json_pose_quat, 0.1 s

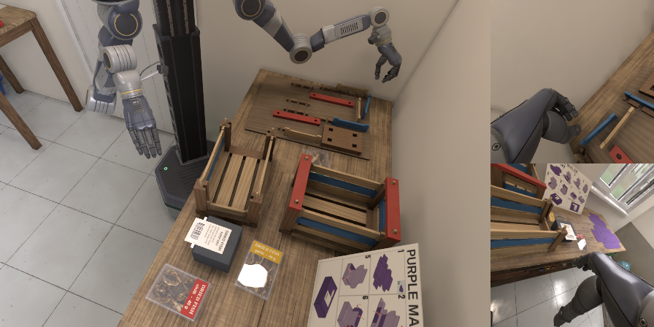R 357 -234 194, 0 0 -100, 100 0 0, 96, tips 15 -12 123, 21 106 124, 4 106 125, -13 107 122, -28 104 102. L 363 715 183, 0 0 -100, -86 -51 0, 14, tips 15 -32 125, 21 -61 126, 4 -61 125, -13 -61 122, -28 -63 110. Base. Camera 986 -271 826, -53 32 -78, 44 90 6
{"right": {"position": [0.357, -0.234, 0.194], "rotation": [0.001, -0.708, -0.706, 0.001], "gripper": 0.096, "thumb": [0.015, -0.012, 0.123], "index": [0.021, 0.106, 0.124], "middle": [0.004, 0.106, 0.125], "ring": [-0.013, 0.107, 0.122], "little": [-0.028, 0.104, 0.102]}, "left": {"position": [0.363, 0.715, 0.183], "rotation": [0.001, 0.869, -0.496, 0.003], "gripper": 0.014, "thumb": [0.015, -0.032, 0.125], "index": [0.021, -0.061, 0.126], "middle": [0.004, -0.061, 0.125], "ring": [-0.013, -0.061, 0.122], "little": [-0.028, -0.063, 0.110]}, "base": [0.000, 0.000, 0.000]}

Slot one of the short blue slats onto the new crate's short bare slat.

{"left": {"position": [0.369, 0.712, 0.124], "rotation": [0.000, 0.869, -0.495, 0.003], "thumb": [0.015, -0.033, 0.125], "little": [-0.028, -0.064, 0.110]}}
